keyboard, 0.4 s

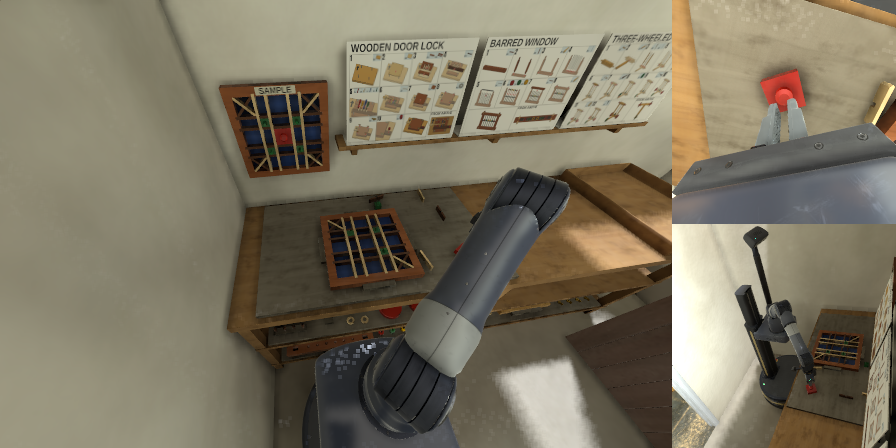R 516 667 513, 1 100 0, -79 1 -62, 13. Base. Head -8 48. Camera 769, 0 74 67, 100 0 0

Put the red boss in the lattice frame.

> d1 f30 k1 j1 z27
